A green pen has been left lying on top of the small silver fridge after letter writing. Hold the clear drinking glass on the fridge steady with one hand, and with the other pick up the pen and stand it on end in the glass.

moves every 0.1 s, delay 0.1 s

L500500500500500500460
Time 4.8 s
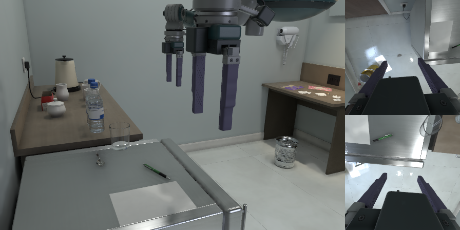C517 R501550506500600500463500593080e529494553 L514536362500600500463500593080e570477367

R496496502498499501500 L499497507501503501460
R490490504495497503500 L496493518502507502460
R482481509492494506500 L493487533503512504500
R475474512489491509500 L490481545505516505460
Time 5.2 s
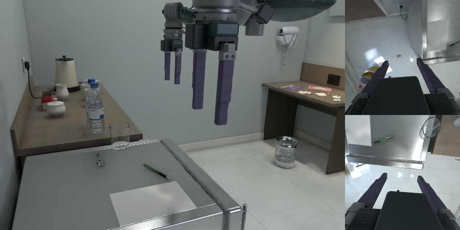C517 R499548507498600496460503592080e530492555 L514535366498600502468498595069e570477366

R472469513488490511500 L489478552505519506465
R473468511488490511500e514466521 L489477552505519506500
R474467510489490511500e519493511 L490478551505519507500
R473464512489490512500e523513504 L489475554505520508500
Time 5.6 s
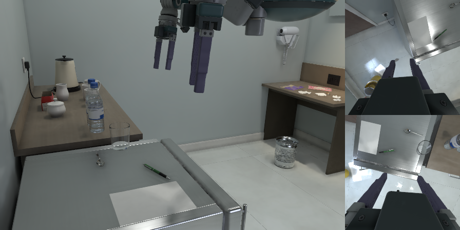C517 R489537511486597480448510585080e533477564 L510526385491599508492491599033e569477367

R470460516489490514500 L488472560505523509500
R470455518488490515500 L486469565504524510500
R471455518489491515500 L487469565504524511500
R472453518489491515500 L486468565504523512500
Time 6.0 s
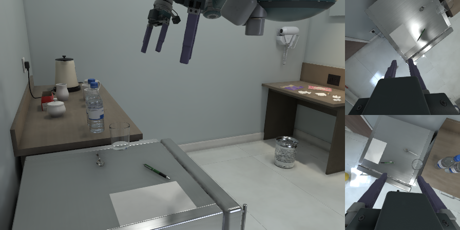C517 R478521517473589463435512575080e540482565 L505516408483597517522487597030e562476370

R473453517490492515500 L487467564503523512500
R474452518490492515500 L487466565503523512500
R476452518491492514500 L487466564502523513500
R478454518492493514500 L488468560502521513500
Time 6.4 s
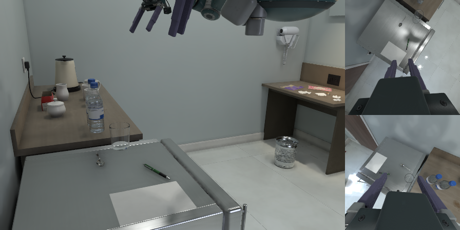C517 R468503524462577448425508566080e540482565 L500503432475593527552489585030e551473378

R481459516493494513500 L490471554501519512500
R485467514494496511500 L492475544501515510500
R490475510496497508500 L494481532500511508500
R495486506498499504500 L496490518500506505500
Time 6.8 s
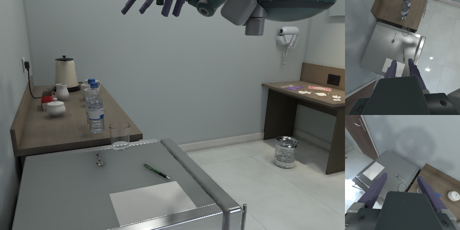C517 R461488530455565439420501560080e536479565 L497493451469589534571498570030e542468389

L498496508
hold
L500500499501500500500
hold
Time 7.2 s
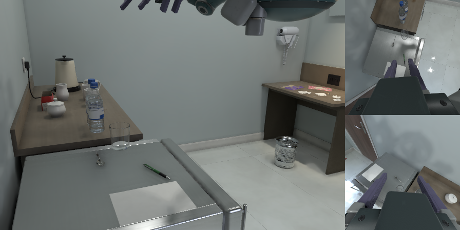C517 R460486531454563438419500559080e535478565 L496491455467588535574500567030e540466392

hold
R499501500
R499503500e501501501 L500502500e500499498
R500506500e501505501 L500506500e500503499
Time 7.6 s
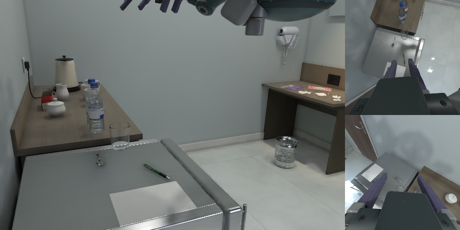C517 R460486531454563438420500559080e535478565 L496491454467587536574500567030e540467392

R501510500e501510501 L500510500e500508499
R500513500e500514500 L500514500e500514500
R500517500e500517500 L500517500e500517500
R500520500e500521500 L500521500e500521500
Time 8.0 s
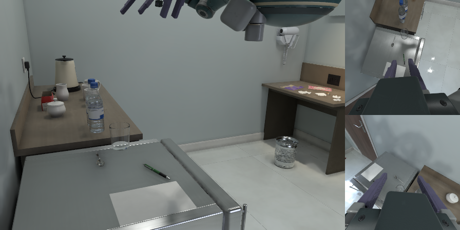C517 R460489531454563438420500559080e535481565 L496494454467587536574500567030e540469391

R500524500e500524500 L501524500e500524500
R500527500e500527500 L500527500e500526500
R500530500e501528499 L500530500e501528499
R500529500e501527499 L500529500e501527499
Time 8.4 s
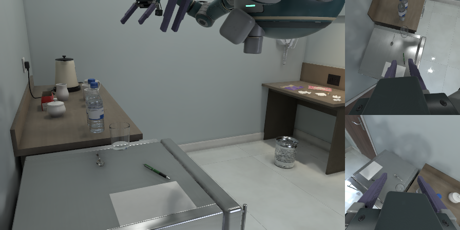C517 R460499531454563438420500559080e535489565 L496505455467587536574500567030e540478391

R500526500e501524500 L500526500e501525500
R500523500e500523500 L500522500e500523500
R500523500e500523500 L500523500e500523500
R500523500e500523500 L500523500e500523500
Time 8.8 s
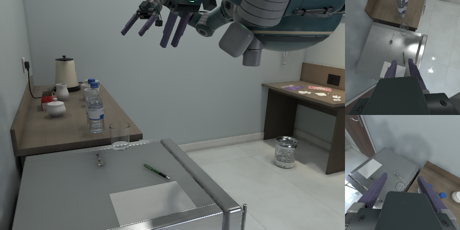C517 R460509531454563438419500559080e536499565 L496515454467587536574500567030e540488391

R500522500e500523500 L500523500e500523500
R500523500e500523500 L500523500e500523500
R500523500e500523500 L500522500e500523500
R500523500e500522500 L500522500e500522500
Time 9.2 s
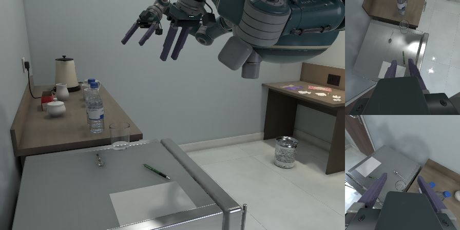C517 R460518531454563438420500559080e535508565 L496523454467587536574500567030e540497391

R500522500e500522500 L500522500e500522500
R500521500e500522500 L500522500e500522500
R500522500e500522500 L500522500e500522500
R500522500e500522500 L500522500e500522500
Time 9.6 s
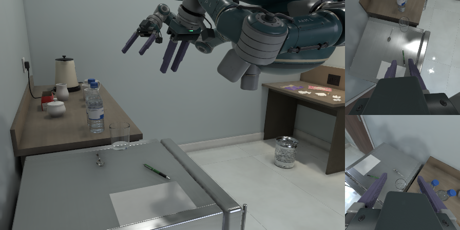C517 R460527531454563438420500559080e536516565 L496532454467587536574500567030e540505391

R500523500e500523500 L500523500e500522500
R500523500e500523500 L500523500e500523500
R500522500e500523500 L500522500e500523500
R500522500e500522500 L500522500e500523500
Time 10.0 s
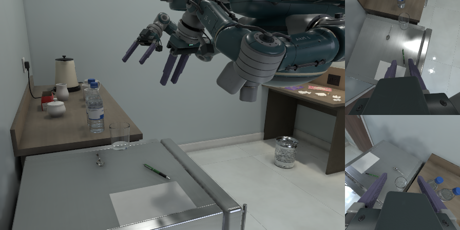C517 R460535531454563438420500559080e536525565 L496540454467587536574500567030e540514391

R500522500e500522500 L500523500e500522500
R500523500e500522500 L500523500e500522500
R500521500e500522500 L500521500e500521500
R500521500e500521500 L500520500e500521500
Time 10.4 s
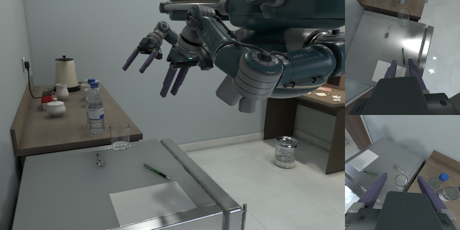C517 R460544531454563438420500559080e536533565 L496549454467588536574500567030e540522391

R500521500e500521500 L500521500e500521500
R500522500e500521500 L500522500e500522500
R500522500e500522500 L500522500e500522500
R500521500e500522500 L500521500e500522500
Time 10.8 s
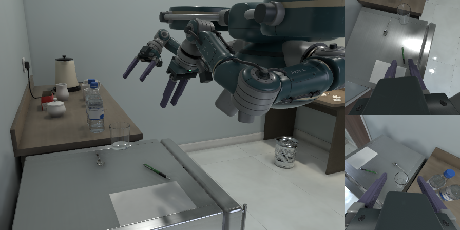C517 R460551531454563438420500559080e536541565 L496556454467587536574500567030e540530391

R500521500e500521500 L500520500e500521500
R500520500e500520500 L500520500e500520500
R500520500e500520500 L500520500e500520500
R500521500e500521500 L500522500e500521500
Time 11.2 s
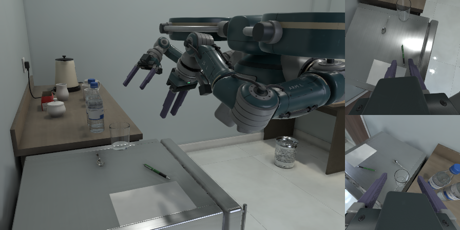C517 R460560531454563438420500559080e535550565 L496565454467587536574500567030e540538391

R500521500e500522500 L500522500e500521500
R500522500e500522500 L500522500e500522500
R500523500e500522500 L500522500e500522500
R500522500e500521500 L500521500e500522500
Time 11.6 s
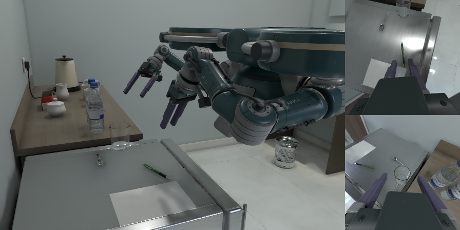C517 R460567531454563438420500559080e535558565 L496572454467588536574500567030e540546391

R500521500e500521500 L500521500e500521500
R500520500e500521500 L500520500e500520500
R500521500e500521500 L500521500e500521500
R500521500e500521500 L500521500e500521500
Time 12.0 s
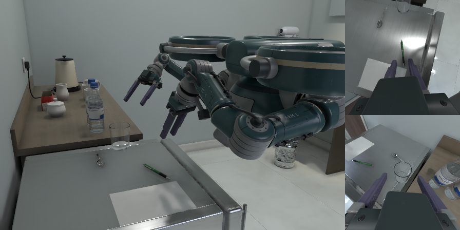C517 R460575531454563438420500559080e535566565 L496580455467587536574500567030e540554391

R500520500e500521500 L500521500e500521500
R500518500e499519501 L500518500e499519500
R500515500e499517501 L500515500e499517501
R500511500e499513501 L500511500e499513501
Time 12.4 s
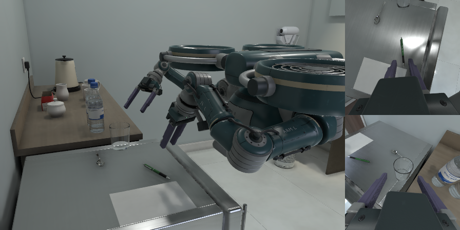C517 R460583531454563438420500559080e535574565 L496588454467587536574500567030e540562391

R500506500 L500507500e500509500
hold
hold
hold
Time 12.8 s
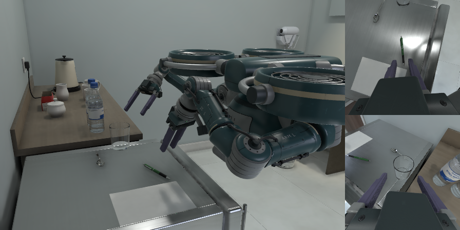C517 R460585531454563438420500559080e535577565 L496591454467587536574500567030e540566391

R497512496 L499511502499500499500
R493523492 L498521503
R488535487499500500500 L496531505498500498500
R486539484 L496534506498500498500
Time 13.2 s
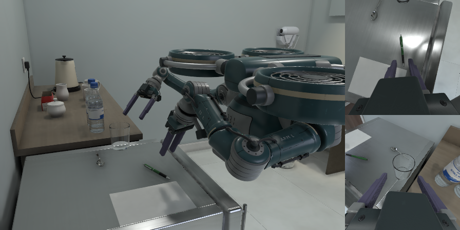C517 R459591529454563438419500559080e535578565 L496596455468588535574500567030e540567392

R484537480 L496534506497500498500
R483531478 L496531505
R484523479 L496525504
R486518482 L497521504
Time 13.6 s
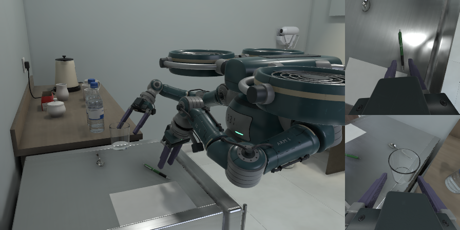C517 R453604521454563437419501559080e534581563 L494608457470590532574500567030e540573394

R489514485 L497517503
R491512488 L498515502
R493510490 L498512502
R494508492 L498510502
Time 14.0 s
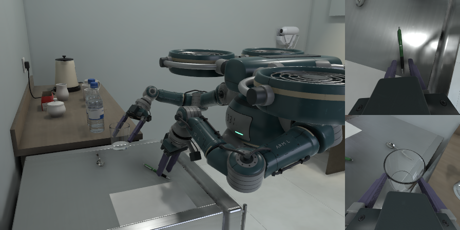C517 R449609516454563437419500559080e531582561 L493614458470590532574500567030e541577395

R496505495 L499506501
hold
hold
hold
R500500500500499500490
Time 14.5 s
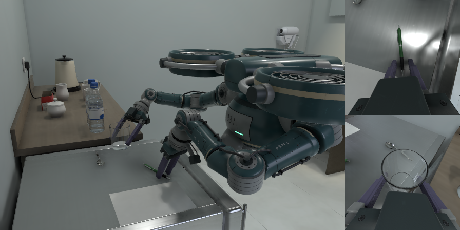C517 R447611514454563437420500559080e529582560 L493616459470590532574500567030e541578395

hold
hold
hold
hold
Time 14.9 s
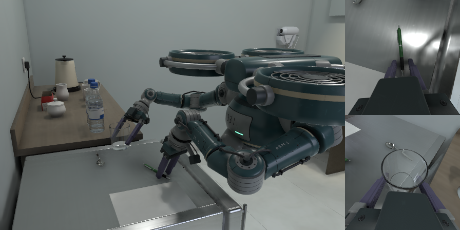C517 R447611514454563437419500559074e529582560 L493616459470590532574500567030e541578395

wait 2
R502500499500501500494e502497503
R503500497
R505500494500500500500
R506500493
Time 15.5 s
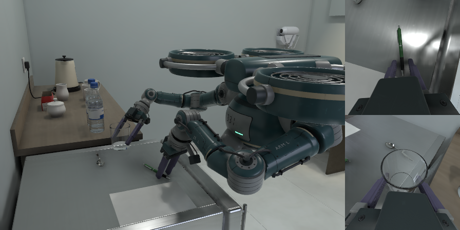C517 R448611514454563437420500559074e530582561 L493616459470590533574500567030e541578395

R506500493
R505500495
hold
hold
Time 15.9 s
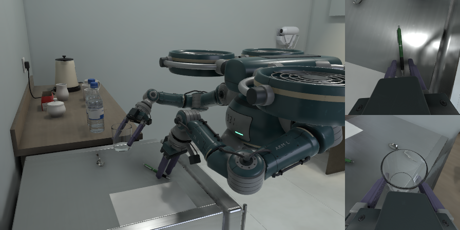C517 R450611511454563437419500559074e531582561 L493616459470590532574500567030e541578395

hold
L500500500500500500477
hold
hold
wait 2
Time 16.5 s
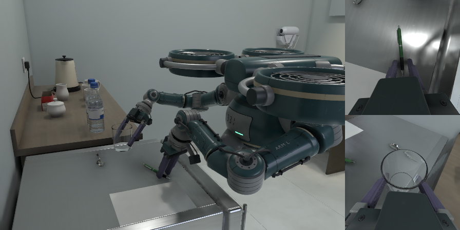C517 R450611511454563437419500559074e531582561 L493616459470590533574500567021e541578395

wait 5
L500500500500500500497
L500500500500500500497
L500500500500500500497
L500500500500500500497
L500499500500500500497
L500490500500500500497
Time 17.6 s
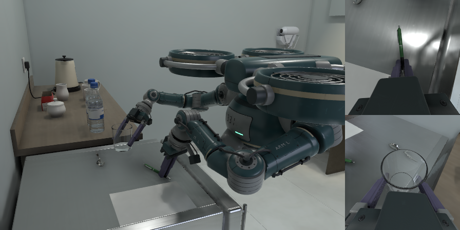C517 R450611511454563437419500559074e531582561 L493616459470590532574500567008e541578395

L499478500500501501497
L498464502499507505497
L497458506498514509497
L494459510497522515497
